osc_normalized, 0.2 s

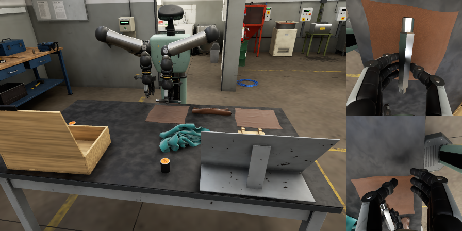R 391 -138 95, 0 1 -100, -99 12 0, 28, tips 0 -24 145, 23 21 146, 0 22 146, -23 21 146. L 477 1 85, 6 -1 -100, 99 -11 6, 18, tips 0 19 144, 23 -17 146, 0 -17 146, -23 -17 146. Base. Camera 1799 141 666, -88 -7 -46, -7 100 -3

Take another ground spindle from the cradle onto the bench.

[-0.005, -0.009, 0.001, 0.000, 0.000, 0.000, 0.55, 0.000, 0.000, 0.000, 0.000, 0.000, 0.000, 0.000, 0.000, 0.000, 0.000, 0.000, 0.000, -0.005, -0.009, 0.003, 0.000, 0.000, 0.000, 0.95, 0.000, 0.000, 0.000, 0.000, 0.000, 0.000, 0.000, 0.000, 0.000, 0.000, 0.000, 0.000, 0.000, -0.002, -0.001]
